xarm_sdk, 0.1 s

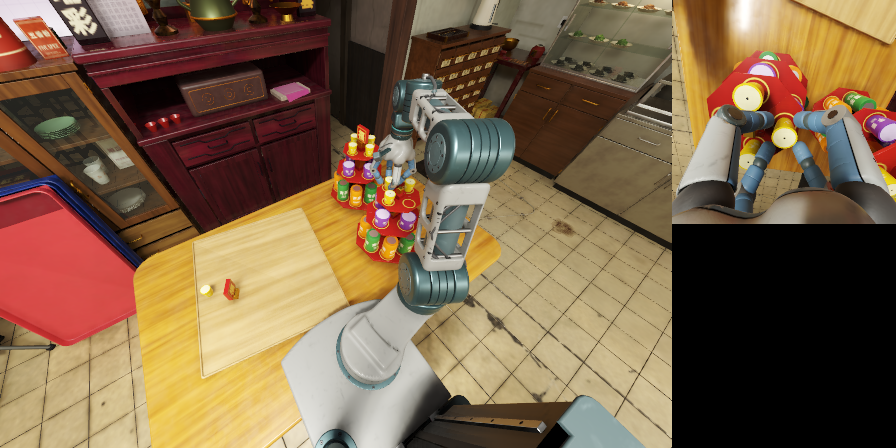R 423 -334 1045, 0 0 -100, 85 -53 0, 42, tips 0 -31 157, 30 0 158, 0 31 157, -31 0 157. Base. Camera 5 124 1545, 54 -32 -78, -51 -86 0
arm.set_servo_cartesian([422.8, -334.1, 1045.3, -180.0, 0.0, 57.9])
arm.set_gripper_position(225)
arm.move_thumb(0.0, -30.6, 157.3)
arm.move_index(30.4, 0.0, 157.6)
arm.move_middle(0.0, 30.8, 157.2)
arm.move_ring(-30.8, 0.0, 157.1)
base.move(0.0, 0.0, 0.0)

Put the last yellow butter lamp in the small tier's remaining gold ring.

arm.set_servo_cartesian([423.4, -332.2, 1069.0, -180.0, 0.0, 57.9])
arm.set_gripper_position(229)
arm.move_thumb(0.0, -31.6, 157.3)
arm.move_index(31.4, 0.0, 157.6)
arm.move_middle(0.0, 31.7, 157.2)
arm.move_ring(-31.8, 0.0, 157.1)
base.move(0.3, 0.0, 0.0)
